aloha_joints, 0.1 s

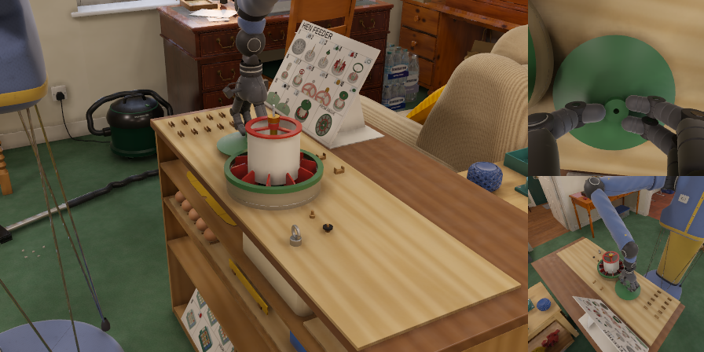R joints 93 22 -119 104 -62 -5 75, 687 -41 50, 0 1 -100, -11 99 1, 23, tips 0 -25 158, 15 22 160, -15 19 160. Torso joints 776. Base. Camera 66 -1439 706, 38 81 -46, 90 -43 -1
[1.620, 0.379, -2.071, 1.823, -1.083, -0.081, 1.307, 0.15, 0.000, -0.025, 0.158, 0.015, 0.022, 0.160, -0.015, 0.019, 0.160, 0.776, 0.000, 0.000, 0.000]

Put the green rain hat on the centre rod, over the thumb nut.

[1.671, 0.399, -2.055, 1.864, -1.109, -0.043, 1.318, 0.06, 0.000, -0.020, 0.156, 0.015, 0.014, 0.157, -0.015, 0.012, 0.157, 0.782, 0.000, 0.000, 0.000]
